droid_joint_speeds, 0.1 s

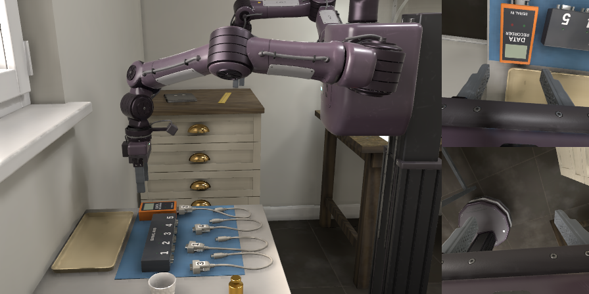R joints 2 119 -1 99 -83 33 110, 394 -487 283, 4 8 -100, -15 -99 -9, 110. L joints 99 8 -119 52 -73 23 -35, 623 112 103, 0 0 -100, -17 99 0, 72. Torso joints 677. Base. Camera 315 1088 505, 9 -95 -29, -100 -9 -1

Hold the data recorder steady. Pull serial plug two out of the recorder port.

[0.52, -0.48, -0.53, -0.01, 0.05, -0.23, 0.24, 0.00, 0.00, 0.00, 0.00, 0.00, 0.00, 0.00, 0.00, 0.35, 0.000, 0.000, 0.000, 0.00]
